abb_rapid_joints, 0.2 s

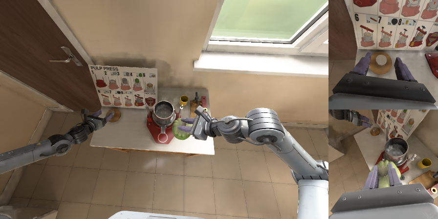R joints 39 49 -38 136 -73 -16 -95, 380 -69 284, 25 65 -72, 93 -36 0, 28. L joints 70 81 -124 112 17 -22 -100, 470 399 107, 78 -14 -61, -18 -98 0, 68. Torso joints 532. Base. Head 4 66. Camera 219 4 802, 41 3 -91, 7 -100 0
T_ROB_R: MoveAbsJ [39.0,48.9,-38.3,136.4,-72.8,-16.0,-94.9], vmax, fine, tool0;
T_ROB_R: g_MoveTo 28.1;
T_ROB_L: MoveAbsJ [69.8,81.3,-123.6,112.1,16.9,-21.5,-99.9], vmax, fine, tool0;
T_ROB_L: g_MoveTo 67.6;
Set_torso [532.3];
Set_base [0.0,0.0,0.0];
Set_head [4.0,66.0];

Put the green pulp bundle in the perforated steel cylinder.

T_ROB_R: MoveAbsJ [53.9,44.7,-48.4,134.1,-72.5,-17.8,-83.7], vmax, fine, tool0;
T_ROB_R: g_MoveTo 0.3;
T_ROB_L: MoveAbsJ [70.0,81.5,-123.6,112.2,16.6,-21.5,-99.9], vmax, fine, tool0;
Set_torso [531.1];
Set_base [0.0,0.1,0.0];
